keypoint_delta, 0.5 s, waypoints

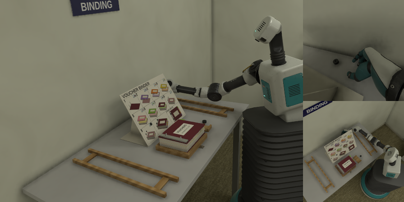R -86 668 1599, -33 70 -63, -88 0 47, 23, tips 16 20 125, 15 73 125, 7 44 74, -10 40 66, -22 39 60. Base. Camera 696, -3 36 93, 100 9 0

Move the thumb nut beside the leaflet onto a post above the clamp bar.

R467507460504500498497500502t500501500i500500499m500500500r500500500l500500500
